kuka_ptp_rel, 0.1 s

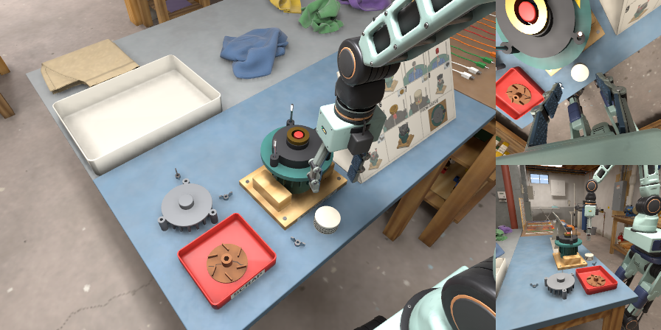R joints 6 9 -5 133 1 37 1, 361 -65 166, 1 0 -100, -23 -97 0, 75. Torso joints 397. Base. Camera 65 292 724, 57 -30 -76, -50 -87 -3

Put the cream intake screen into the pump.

PTP_REL {A1 0.33, A2 2.99, A3 0.26, A4 1.11, A5 0.69, A6 -4.09, A7 -0.70}
